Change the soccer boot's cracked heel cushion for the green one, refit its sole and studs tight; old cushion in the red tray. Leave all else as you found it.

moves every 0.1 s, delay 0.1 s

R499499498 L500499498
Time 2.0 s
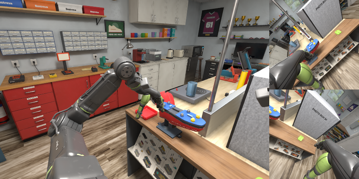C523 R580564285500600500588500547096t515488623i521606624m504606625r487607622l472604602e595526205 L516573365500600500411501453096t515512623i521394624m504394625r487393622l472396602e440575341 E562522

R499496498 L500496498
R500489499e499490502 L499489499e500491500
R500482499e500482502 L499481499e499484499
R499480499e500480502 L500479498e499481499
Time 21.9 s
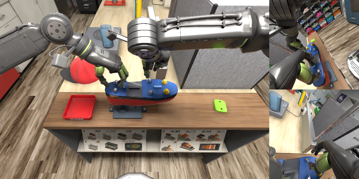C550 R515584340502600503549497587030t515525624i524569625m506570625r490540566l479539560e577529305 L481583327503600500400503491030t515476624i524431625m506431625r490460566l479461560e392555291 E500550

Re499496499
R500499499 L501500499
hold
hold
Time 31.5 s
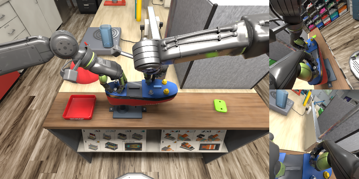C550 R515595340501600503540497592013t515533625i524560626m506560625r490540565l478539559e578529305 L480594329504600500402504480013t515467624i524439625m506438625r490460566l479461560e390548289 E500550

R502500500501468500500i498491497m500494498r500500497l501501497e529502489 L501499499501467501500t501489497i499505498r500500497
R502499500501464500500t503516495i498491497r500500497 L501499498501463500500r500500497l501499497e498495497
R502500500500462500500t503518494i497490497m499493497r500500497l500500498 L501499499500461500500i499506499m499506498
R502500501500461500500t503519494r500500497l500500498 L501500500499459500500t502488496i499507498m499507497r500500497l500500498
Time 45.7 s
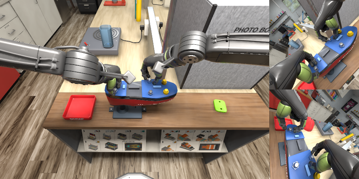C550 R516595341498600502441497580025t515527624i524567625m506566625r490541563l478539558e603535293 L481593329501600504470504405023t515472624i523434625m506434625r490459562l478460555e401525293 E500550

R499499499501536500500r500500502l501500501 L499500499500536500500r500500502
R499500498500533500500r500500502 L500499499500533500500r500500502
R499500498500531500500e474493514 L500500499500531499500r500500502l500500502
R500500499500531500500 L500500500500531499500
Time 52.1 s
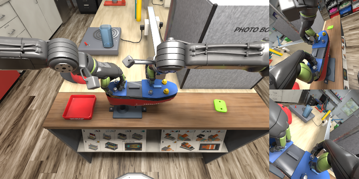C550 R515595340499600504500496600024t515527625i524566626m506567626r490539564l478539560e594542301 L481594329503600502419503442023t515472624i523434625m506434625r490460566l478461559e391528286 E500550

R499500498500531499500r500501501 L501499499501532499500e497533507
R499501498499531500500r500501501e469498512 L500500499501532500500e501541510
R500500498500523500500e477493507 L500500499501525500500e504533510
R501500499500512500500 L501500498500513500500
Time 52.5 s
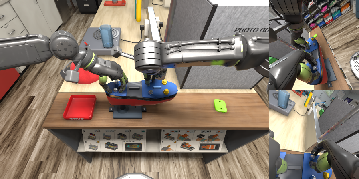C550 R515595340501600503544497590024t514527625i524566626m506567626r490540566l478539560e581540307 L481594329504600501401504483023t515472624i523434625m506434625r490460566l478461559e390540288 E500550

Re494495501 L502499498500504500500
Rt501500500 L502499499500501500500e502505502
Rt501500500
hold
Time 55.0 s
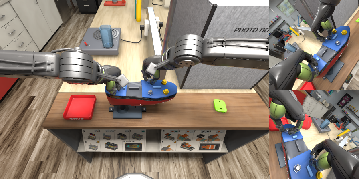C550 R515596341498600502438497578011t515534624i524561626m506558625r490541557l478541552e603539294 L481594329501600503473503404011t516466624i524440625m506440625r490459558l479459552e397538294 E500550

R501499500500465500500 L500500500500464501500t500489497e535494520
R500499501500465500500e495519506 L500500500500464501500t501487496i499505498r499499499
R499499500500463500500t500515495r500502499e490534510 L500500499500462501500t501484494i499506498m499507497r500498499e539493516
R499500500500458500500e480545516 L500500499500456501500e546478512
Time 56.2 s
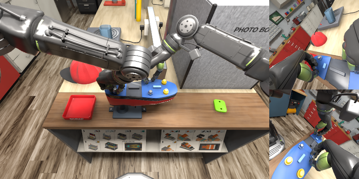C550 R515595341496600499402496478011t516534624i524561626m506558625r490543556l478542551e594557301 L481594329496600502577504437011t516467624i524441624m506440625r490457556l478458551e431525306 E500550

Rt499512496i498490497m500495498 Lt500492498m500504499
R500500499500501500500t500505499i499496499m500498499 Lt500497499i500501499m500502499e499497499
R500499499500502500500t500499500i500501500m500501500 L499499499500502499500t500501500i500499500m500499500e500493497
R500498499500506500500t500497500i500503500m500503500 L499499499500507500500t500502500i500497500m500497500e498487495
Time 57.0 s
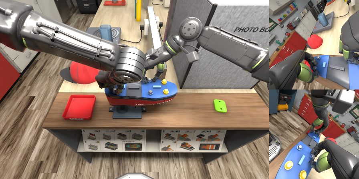C550 R515595341497600499400497494019t516530624i524566626m506563625r490543556l478542551e599555298 L481594329497600502567504425018t516470624i524437624m506437625r490457556l478458551e427520303 E500550

R498497497501540501500t499500500r500498506e514483490 L498498498500541499500t500501500i500498501r500502506l500502505
R499498498500539500500r500499505l500500503 L498498499500539499500r500501504l500501504
R499499499499538500500l500500502e500486500 L499499499500539499500t499501501r500503504l500501503
R499500499500539500500r500500502 L499500499500540499500r500502504l501502503
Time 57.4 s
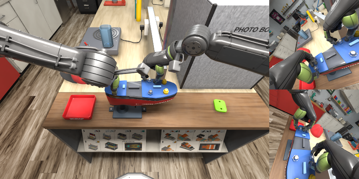C550 R515594341497600502417497556024t515527624i524567625m506566625r490540564l478539558e605549294 L481593329499600504505504400022t516471624i524434625m506434625r490459560l478460555e409522297 E500550

R499500498500541500500r500500501 L499500499500542499500
R499500498500541501500l501500501e480496514 L499501499500541499500l501501502
R499499499501537501500 L499500499500536499500r500499502l500500501
R499500499500533500500 L499499499500533499500l500499501
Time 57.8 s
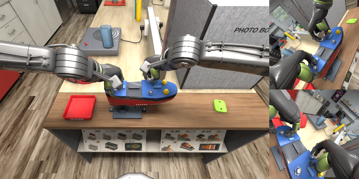C550 R515595340498600503462497593024t514528624i524567625m506566625r490540566l478539559e601545297 L481594329501600503447503415023t515472625i524434625m506434625r490461564l479462558e395527289 E500550

R500500499500531500500 L500500499500532499500
R500500498500531500500e470495515 L501500500500531499500l500499501
R500500498500531499500 L501499501501531499500e497525505
R499500498500531499500 L500500500501532499500e497538508
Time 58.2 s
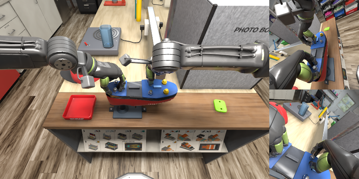C550 R515595340500600504509496599024t515528624i524567625m506566625r490540566l479539559e590544303 L480594329503600501414503449023t515472625i524434625m506434625r490460566l478461559e391529286 E500550

R499501498500529500500e471498511 L500501498500531500500e501541510
R500500499500520500500e480493506 L500500498500522500500
R501499499500509500500 L501499498501510500500e504515505
Re498494500 L501499499501503500500t500501499
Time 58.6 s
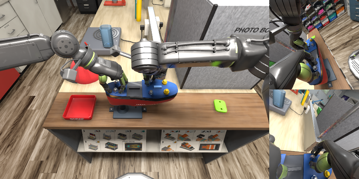C550 R515595340502600504547496588024t514528624i524567625m506566625r490540566l479539559e579542307 L481594329504600500401504488023t515472625i524434625m506434625r490460566l478461559e391543289 E500550

Rt501500500
L501499499t500501500
hold
Rt500504500i500496500m501496500 Lt500496500i500505500m501504500
Rm501495500 Lt500495500
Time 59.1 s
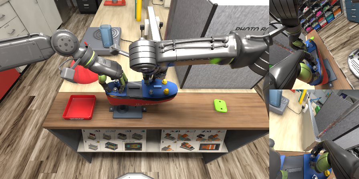C550 R515595340502600504549496587024t515528624i524567625m506566625r490540566l479539559e578540308 L480594329504600501401504491024t515473624i524434625m506434625r490460566l478461559e391545289 E500550

R501499499500499500500t500504500i500496500m500495500 L501499498500499500500t500495500i500505500m500505500
R501499499500498500500t500504500i500496500m500495500 L501499498500498500500t500496500i500501500m500505500
R501499499500498500500i500495500m500495500 L501499498500498501500t500496500m500499500
R501499499500498500500t500499500i499500500m500499500 L501499499500497501500t500498499i499502499m500502499
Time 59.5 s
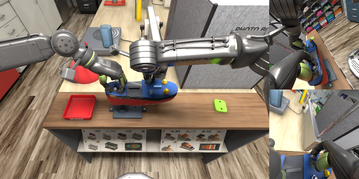C550 R515595340502600503548496588015t515532624i524563625m506561625r490540566l479539559e578540307 L481594329504600501401504489015t515468624i524439626m506438626r490460566l478461559e391545289 E500550

R500500498500497500500t500506498i499498499m500497498 L501499499500496500500t501492497i499506498m499505497r500500499l501500499
R500500498500493500500t501513496i499495498m499495497r500500497l500500497 L501499499500494500500t502485495i499508498m499508497r500500497l501500497
R501499499500489500500t501517494i499491497m499492496 L500499499500489500500t502488497i499506499m500506498
R501499499500480500500t501515495r500500497 L500499498500479500500r500500497l501500497
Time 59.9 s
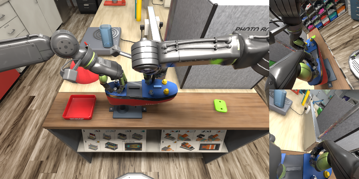C550 R515595340502600503543496590013t515533624i524562625m506560625r490540565l479539559e580540307 L481594329503600500402504483012t515467624i524440625m506439625r490460565l479461558e390544289 E500550

R501499500500471500500m500492497r500500497l501501498 L501499498500470500500t501490497i499505498r500500497l501500498
R502499500500466501500l501501498e533501485 L501500498500466501500t501489497i499506498l500500498
R502499500500464501500m500493497r500500497l501501498 L501500498500464501500t502488496i499507498m499507497r500500497l500500498e502494502
R501499500500463500500r500500497l500500498 L501500498500462501500t502486495i498508497m499508496l500500498
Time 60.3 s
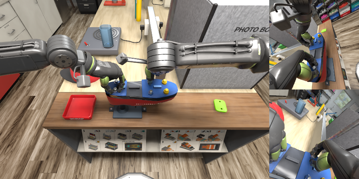C550 R515595340500600503505497600011t516534624i524561625m506559625r490540561l479540555e590540303 L481594329503600502416504446012t514466624i524440625m506439625r490460561l479461555e389540287 E500550

R501499500500463500500 L501500499500461500500t503485495r500499497l500499498
R501499500500463500500r500501497l500500498e521500485 L501499499500461500500l500499498
R500499500500463501500 L501499500500461501500
R500499500500463501500 L500499500500462501500r499499499l500499499e533493523
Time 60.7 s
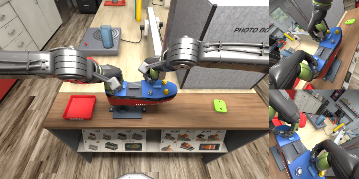C550 R515596341499600503451497587011t516534624i524561625m506558625r490540558l479540553e602541296 L481594329502600503458504409011t515466624i524440625m506440625r490459558l479460552e394539292 E500550

R500499500501463500500t500515495r499501499l500501499 L500499500500462500500t501488496i499507498m500506498
R500499500501463500500 L500500500500462500500t501486496m500507498r500499499l500499499
R499499501500464500500e496519504 L500500500500462501500t501485495r500499499e539497520
R499499500500462500500r500502499e489533510 L500500500499461501500e541490516
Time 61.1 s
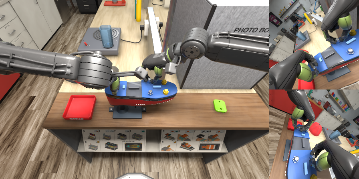C550 R515596341497600502413497549011t516534624i524561625m506558625r490542557l478541551e605544294 L481594329500600504513504401011t515467624i524441625m506440625r490458557l478459551e408538301 E500550

R499499500500456500500e478543515 L500500499499456501500r500499499e547474511
R499500500500454500500 L500500499500453501500e550465506
R499500499500468500500e476515514 L500500499500468501500e534473501
L499499499500488500500
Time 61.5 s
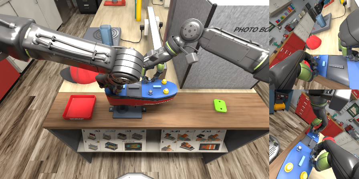C550 R515595341496600499401496490011t516534624i524561625m506558625r490543556l478542551e597557299 L481594329497600502570504428011t514466624i524441625m506440625r490457556l478458551e427527306 E500550

hold
R499499498 L499500499500500500500t503488496i498506498m500506497
L499500499t502490497i498505498m500505497
R499499498500499500500 Lm500505498
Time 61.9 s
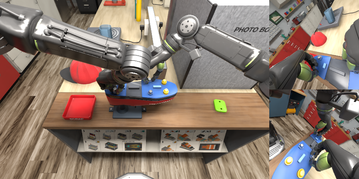C550 R515595341496600499402496479011t516534624i524561625m506558625r490543556l478542551e594558300 L481594329497600502577504436011t514466624i524441625m506440625r490457556l478458551e431525306 E500550

hold
Rt499508498i499495499m500497499 Lt501494498i500503499m500503499
R499499499500501499500t500501500i500499500m500499500 L499500499500501500500t500499500i500501500m500501500e501496499
R499499499500504499500t500498500i500502500m500502500 L500499499500504499500t500502500i500498500m500498500e501491497
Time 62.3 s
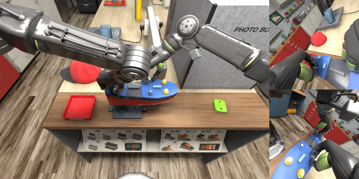C550 R515595341496600499402496478011t515534624i524561625m506559625r490543556l478542551e594558300 L481594329497600502577504436012t514467624i523440625m506439625r490457556l478458551e431525306 E500550

R499498499500509500500t500497500i500504500m500504500 L500498499500509499500t500504500i500496500m500496500e497488495
R500497499501519500500t500497500i500505500m500504500 L499497499500519500500t500506500i500493500m500493500r500501502l500501501
R501496498501532500500m500503500e520489488 L499496499500533500500i500494500m500493500r500501504l500501503
R501496498500541500500i500501500m500503500r500499502l500499502e522483486 L499496498500542499500m500497500r500503505l501502506
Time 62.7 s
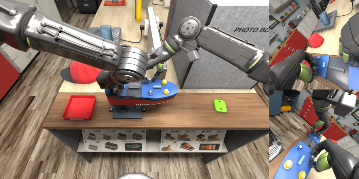C550 R515595341497600499400497494018t515530624i524565625m506562625r490543556l478542551e597558298 L481594329497600502566504425020t514471624i524436625m506435625r490458556l478459551e428520303 E500550

R499497498500543500500t500498500m500503500r500498504 L498497498500543499500r500501506
R498498498500541501500i499500500r500497505l501498505 L497498498500541499500t501501500m501501500
R499498498500539501500r500499506l501499503e504486497 L498499499500540499500r500499503l500500502
R500500499500540500500t500499500r500500504 L499501499500541499500r500500502l500500502
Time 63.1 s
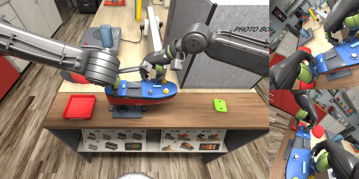C550 R515594341497600502414497552022t515528624i524566625m506566625r490541560l478540554e605551294 L481592329499600503510504401026t514474624i524432625m506432625r490460563l479461557e411521298 E500550

R499500499500542500500r500501503l500500502 L499501499500543499500r500500502
R499500498500542500500r500500502 L498501499500543499500l500500502
R499499498500538500500r500500502 L498500499500538499500r500500501
R499500499500534500500l500500502e476494515 L499500499500534499500
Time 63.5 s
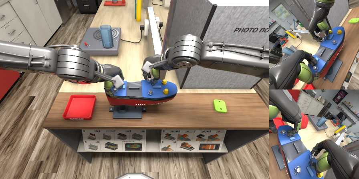C550 R515595341499600503459497591023t515528624i524566625m506566625r490541564l478539557e601548297 L481594329501600503449503414026t515474624i524432625m507433625r490459565l479461559e395527289 E500550

R500500499500532500500r500499501 L500499499500532499500
R500500499500531500500 L501499500500531499500
R500500498500530500500 L501500500500531499500e495522503
R500500498500530500500 L501500500501531499500e497534507
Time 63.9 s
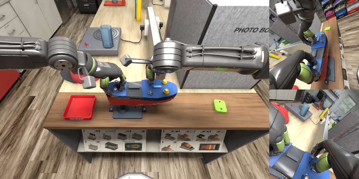C550 R515595340500600504507497600023t515528624i524566625m506566625r490540566l478539559e590546303 L481594329503600501415503447026t515474624i524432625m507433625r490459566l478461560e391529286 E500550

R499500498500530500500e469491511 L500500499501531500500e501538510
R499500498500523499500e475484508 L500499499501524500500e504531509
R500499499500512499500e487485503 L501499498500513500500
R501499499500504500500
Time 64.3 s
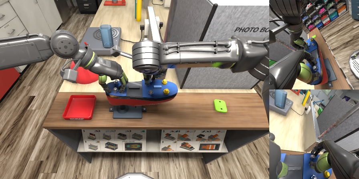C550 R515595340502600503546496589023t515528624i524566625m506566625r490540566l478539559e579543307 L481594329504600501401504487026t515474624i524432625m507433625r490459566l478461560e391543289 E500550

L502499498500501500500
hold
hold
hold
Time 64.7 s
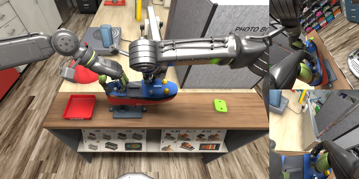C550 R515595340502600503549496587024t515528624i524566625m506566625r490540566l478539559e578541308 L481594329504600500401504491026t515474624i524432625m507433625r490459566l478461560e391544290 E500550

hold
R501499499500499500500t500504500i500495500m501495500e500497500 L500500499t500496500i500504500m500505500
Re501493499 L500500499500499500500e499503500
R501499499500499500500t500504500i500495500m500495500e501491498 L500499500500498500500t500496500i500504500m500505500e499504501
R501500498500498500500t500504500i500495500m500495500e502492498 L500500499500498501500t500496500i500504500m500505500
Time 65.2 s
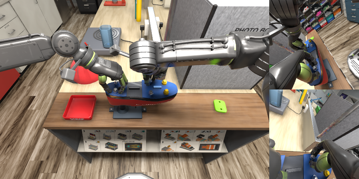C550 R515596340502600503549496587017t515530624i524563625m507562625r490540566l478539559e578540308 L480594329504600500401504490021t515471624i524435625m507436625r490459566l478461560e391545289 E500550

R501499498500497500500i500499500m499500500 L501499499501497500500i500504500m499500500
R501499499500496500500t500502499i500497499m500499499 L501499499500496500500t500497500i500499500
R500499499500493500500t500508498i499494498m500496498r500501498l501500499 L500499499500493500500t500499500i500498500
R501499499500488500500t501514495i498491497m500493497r500500497l501500497 L500499499500488500500t500496499i499504499m500504499l500500499
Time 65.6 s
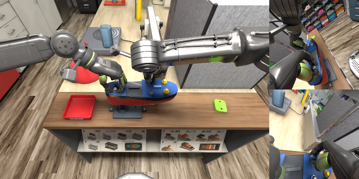C550 R515595340502600503545496589015t515532624i524562626m506561625r490540566l478539559e579537307 L480594329504600501401504486015t515468624i524438626m506437625r490459566l478461560e390545289 E500550

R501499499500479500500t501516495i498491497m500492497r500500497 L501499498500479501500t500492497i499507498m500507498r500500497l501500497
R501499500500470500500t501516495i498490497r500500497 L501499498500470501500t501494498i499505499m500505499
R502499500500466501500r500500497l501500498 L501499498500465501500t501492498i499505499m500505498r500500497l501499497
R502499500500465501500r500500497l501501498 L501499498500463500500t502491498i499506499m500506498r500500497l501500498
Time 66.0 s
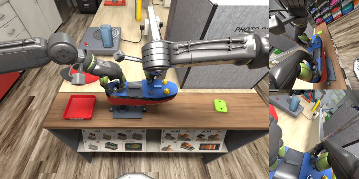C550 R515595340501600503516497599012t515533624i524561625m506559625r490540562l479539556e587538304 L480594329503600502410503457013t514467624i524438625m506439625r490460563l479461557e389541287 E500550

R501499500500463500500r500500497l500501498 L501500499500462500500t502489497i499507498l500500498
R501499500500463500500 L501499499500462500500t503487496i499507498m500507497r499500497l500500498
R501499500500463501500r500501497l500500498 L501499499500462501500t503485495i499508497m500508497l500500498
R501499500500463501500 L501499500500461501500r500499497l500499498
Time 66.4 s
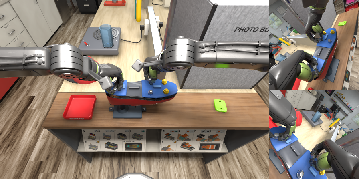C550 R515595341499600503463497593011t515533624i524560626m506559625r490540559l479540554e600541297 L480594329502600503446504416012t515466624i524439625m506440625r490460560l479460555e392538289 E500550

R501499500501463500500e512501491 L501499500500461500500l500499498
R501499500501463500500r499501499l500501499 L501499500500462500500m499506497r500499498l500499498
R501499500500463500500 L501499500500462501500
R500499500500464500500e495523506 L502499500500462501500
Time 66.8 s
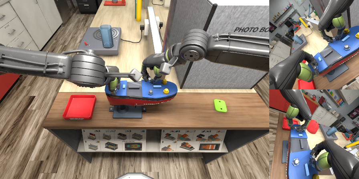C550 R515595341497600502420497560011t515534624i524561626m507559625r490541557l479541552e605542293 L481594329501600504500504400012t515467624i524439625m506441625r490459557l479459552e404537299 E500550

R500499500500462500500r500502499l500501499e487536511 L502499501500460501500r500499499l500499499e542491517
R500500500500456499500e476543516 L501500501499455501500e549473511
R499500499500454500500 L501499500499454501500e550463505
R500500499499470500500 L500499500500469501500e533475501
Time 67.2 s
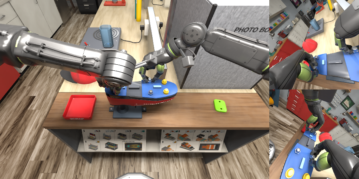C550 R515595341497600501400497505011t516534624i524561626m507559625r490543556l478542551e600555298 L481594329498600503557503418011t514467624i524440625m506441625r490458556l478458551e422531306 E500550

R500499499500488500500
R499499498
hold
hold
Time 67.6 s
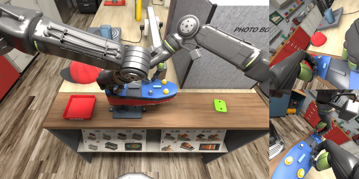C550 R515595341496600500403496478011t515534624i524561626m507559625r490543556l478542551e595558300 L481594329497600503577504436011t514467624i524440625m505441625r490458556l478458551e430525306 E500550

hold
Lt505484494r499499499
R499500498
hold
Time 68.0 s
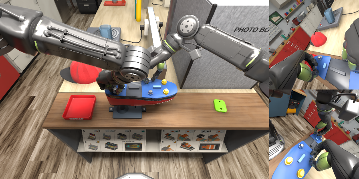C550 R515595341496600499402496478011t515534624i524561626m507559625r490543556l478542551e594558300 L481594329497600503576504436011t514467624i524440625m505441625r490458556l478458551e430525306 E500550

hold
R499500499500501499500t501511497i499493498m499495498 Lt503488496i499505498m500504498e501496499
R499500499500502499500t500504499i500498499m500498499 L500499501500501500500t501496499i500502499m500501499e502493498
R499498499500507500500t500499500i500501500m500501500 L500498500499507499500t500501500i500499500m500499500e499488495
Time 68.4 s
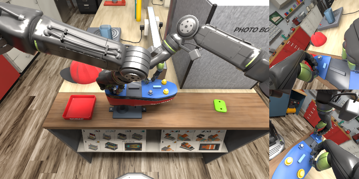C550 R515595341497600499402497479012t515533624i524560626m506559625r490543556l478542551e594558301 L481594329497600503576504436012t515467624i524440625m505441625r490457556l478458551e430524306 E500550

R499497499500514500500t500497500i500504500m501504500 L500497500499514499500t500503500i500497500m500497500
R500497499500527500500t501496500i499505500m500505500 L499497500499527499500t500505500i500495500m500495500
R501496499500539500500t501493500i499507500m500507500r500498504l501498502e522489486 L498496499500539499500t500505500i500495500m500493500r500502504l500502504
R500496498500543500500t500495500i500504500r500499503l500499503e521483486 L498497497500544499500i500496501m501494501r500501503l500501503
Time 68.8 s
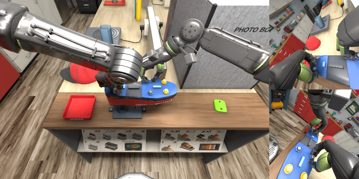C550 R515595341497600500400497510020t515529624i524565626m507564625r490543556l478542551e598557297 L481593329498600503554504416020t515472624i524436625m505436625r490457556l478458551e426521303 E500550

R499497497501541501500r500498507l501498506 L498498497500543499500r500502507l501502506
R498498498500539501500r500500504l500499503e507485495 L498498498500540499500r500501504l501500503
R499499499500540501500r500500504l501498503 L498500499500540499500i500499500l500500503
R499499499500542500500r500500502l501499503 L499500499500542499500r500500502l500500502
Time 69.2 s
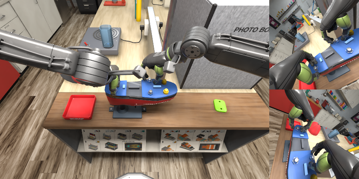C550 R515594341497600502424496565028t515525624i524568626m506568625r490541562l478540556e605550294 L481593329500600504494504400027t515474624i524433626m506432625r490460562l478460556e408522297 E500550

R499500498500543500500r500500502 L499501499500544499500
R499500499500540500500t501500500r500500502l500500502 L499501499500540500500r500500502
R499501498500535500500r500499501e476496516 L499500499500535499500r500500502l501500501e484503487
R500500498500532500500r500499501 L499500499499532499500
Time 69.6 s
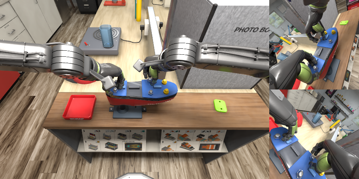C550 R515595341499600504473496596027t515526624i524568626m506568625r490541565l479539559e600548298 L481594329501600503438503422027t515474624i524432625m506432625r490460564l478460558e394527288 E500550

R500500498500531500500 L500500500500531499500
R500500499500531500500 L501500500501532499500r500500501l500501501e495518502
R500500499500531500500 L501499500501532499500e496531506
R499501498499531500500e469494512 L500500500500532500500e499541510
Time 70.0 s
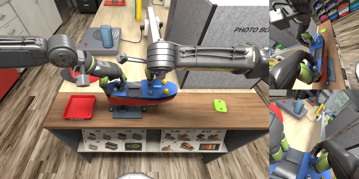C550 R515595340500600504519496598027t515526624i524568626m506568625r490540566l479539559e588547304 L480594329503600502409504459027t515474624i524432625m506432625r490460566l479461559e391531286 E500550

R499500498500527500500e472486509 L500500499500528500500e502538510
R500499499500516499500e482486505 L500499498501517499500
L501500498501507500500e502511503
R502499498500501500500e499496500
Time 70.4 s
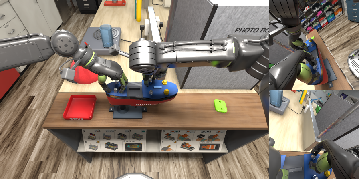C550 R515595340502600503549496587027t515526624i524568626m506568625r490540566l479539559e578543308 L480594329504600500401504489027t515474624i524432625m506432625r490460566l478461560e391544289 E500550

hold
hold
hold
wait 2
R501499500
